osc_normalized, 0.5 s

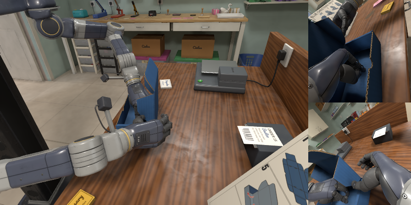R 531 -102 106, -1 94 -34, 100 1 0, 49, tips 15 15 125, 21 79 125, 4 79 126, -12 80 122, -28 82 109. L 465 6 15, 8 -13 -99, -47 87 -16, 0, tips 14 -50 116, 24 -44 124, 3 -46 123, -12 -51 122, -28 -53 109. Base. Camera 589 -541 448, -10 84 -54, 100 9 -4

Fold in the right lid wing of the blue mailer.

[0.036, 0.196, 0.002, 0.000, 0.000, 0.000, -0.05, -0.002, -0.006, -0.006, 0.000, 0.000, 0.000, 0.000, 0.000, 0.000, 0.000, 0.000, 0.000, 0.000, 0.000, 0.000, 0.000, 0.000, 0.000, 0.000, 0.000, 0.000, 1.00, 0.000, 0.000, -0.006, 0.000, 0.000, 0.000, -0.003, -0.008, 0.009, 0.000, 0.000, 0.000, 0.000, 0.000, 0.000, 0.000, 0.000, 0.000]
